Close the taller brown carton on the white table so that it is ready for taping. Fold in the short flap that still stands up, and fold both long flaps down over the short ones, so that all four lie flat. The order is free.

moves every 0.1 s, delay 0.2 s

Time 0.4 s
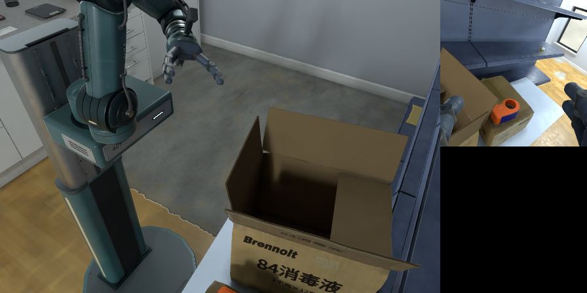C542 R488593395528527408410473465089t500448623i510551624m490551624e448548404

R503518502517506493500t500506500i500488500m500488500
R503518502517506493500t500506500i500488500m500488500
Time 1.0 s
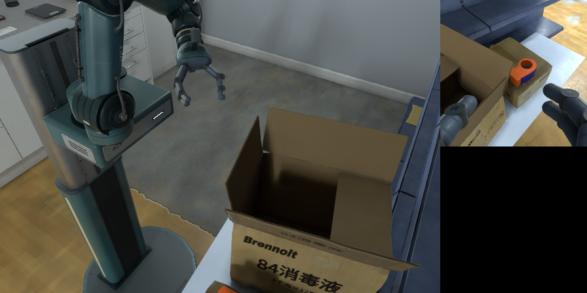C542 R491605396521554418404497473060t500458622i510532623m490532623e448548402

R504518501516506494500t500509500i500488500m500488500
R503518501516506495500t500512500i500493500m500493500
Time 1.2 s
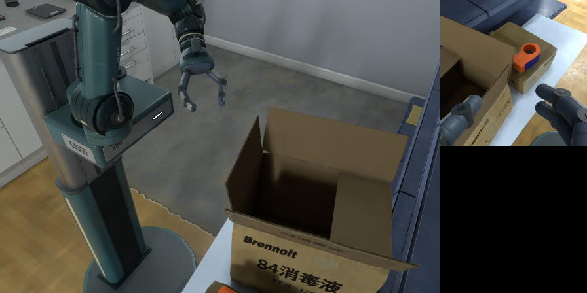C542 R492609397520563425403504477048t500464622i510526623m490526623e447548401

R503518501517506495500t500512500i500495500m500495500
R503518501517506494500t500512500i500496500m500496500
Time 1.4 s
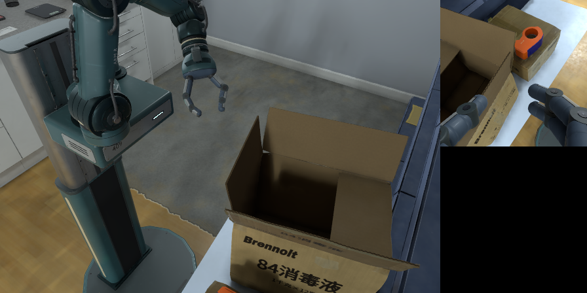C542 R493614398520571432402511483036t500469622i510519623m490519623e446548399

R503518501517506494500t500502500i500498500m500498500
R503519501517506495500t500508497i500491497m500491497
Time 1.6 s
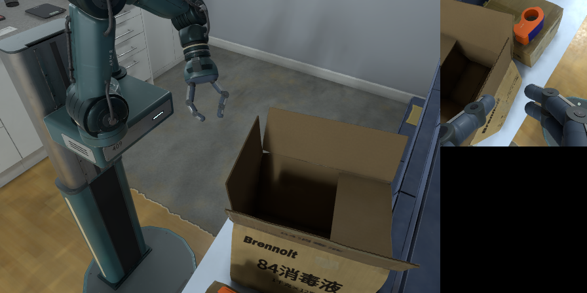C542 R495619398520580443402518491023t500478622i510516623m490516623e445548397

R503519501517506495500t500505500i500499500m500499500
R504518501517506495500t500508497i500495498m500495498
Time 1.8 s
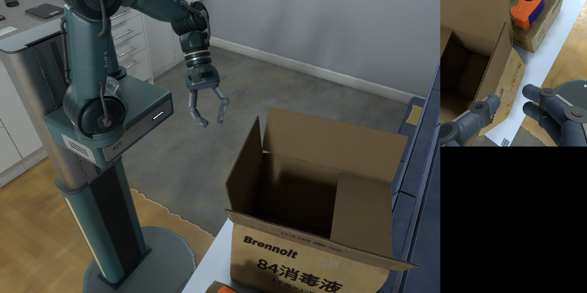C542 R496624399520586453403522498019t500480622i510513623m490513623e443548395

R504518501517506495500t500516494i500489496m500489496
R503519501516506495500t500501500i500499500m500499500
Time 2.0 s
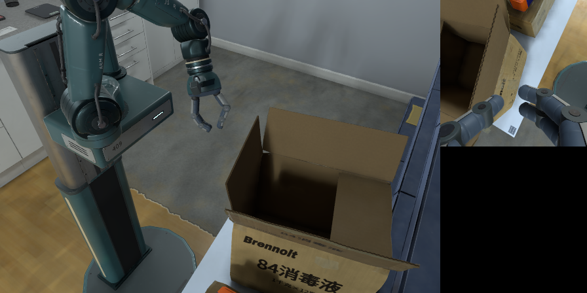C542 R497628400522590463404526506012t500485621i510511622m490511622e442548393

R503519501516506495500t500505499i500497499m500497499
R503519501517506495500t500492504i500508503m500508503
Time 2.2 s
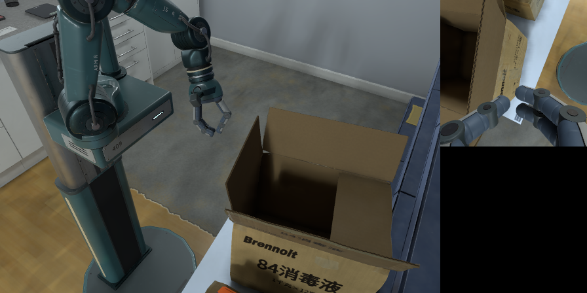C542 R498632400524594474405528514000t500493618i510506620m490506620e442548392

R503519501517506495500
R503519501514504496500
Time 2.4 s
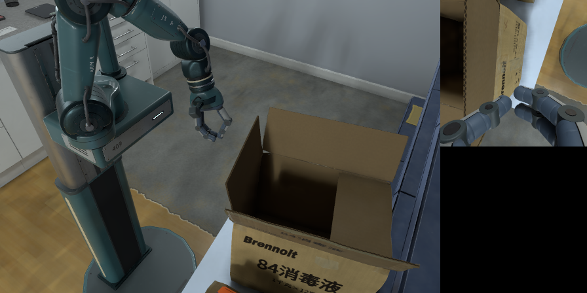C542 R499636400525595482406529520001t500491619i510507621m490507621e442548392

R503519502509503497500t500498501
R502514501505502499500
